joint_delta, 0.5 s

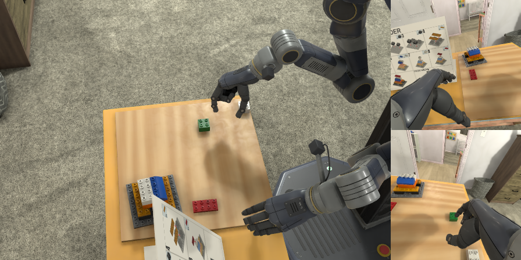R joints 47 -14 -46 136 -13 -81 36, 395 -193 93, 27 30 -92, 80 -61 3, 31, tips 15 15 125, 15 78 125, 6 43 74, -10 41 66, -21 39 59. L joints -56 24 67 124 7 -101 -4, 430 121 119, 0 -42 -91, -100 -1 0, 96, tips 15 12 123, 21 -106 124, 4 -106 125, -13 -107 122, -28 -104 102. Torso joints 490. Base. Camera 769 516 1103, -21 -55 -81, -93 37 0

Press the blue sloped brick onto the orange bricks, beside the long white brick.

R581418792542855425050499t500501499i500500500m500500500l499500500 L498498502499501503501500 T501 B500500500
